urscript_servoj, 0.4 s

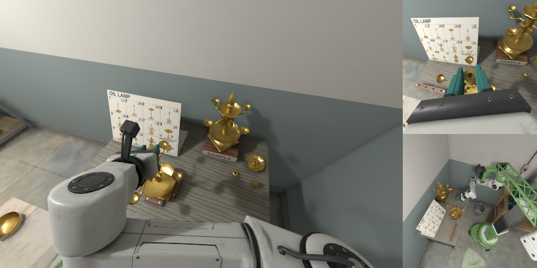R joints -25 66 -105 137 13 -91 -99, 370 505 340, 16 75 -64, 98 -21 0, 28. Torso joints 525. Base. Head 75 52. Camera 462 268 680, 16 59 -79, 97 -26 0
servoj([-0.4284, 1.1527, -1.8295, 2.3951, 0.2355, -1.5953, -1.7332])
rq_move(180)
set_torso([0.525])
set_base([0.000, 0.000, 0.0000])
set_head([1.3078, 0.9072])

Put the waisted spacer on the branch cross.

servoj([-0.5683, 1.1346, -1.8137, 2.3145, 0.2157, -1.6321, -1.6833])
rq_move(255)
set_base([0.000, 0.000, -0.0003])
set_head([1.3051, 0.9072])
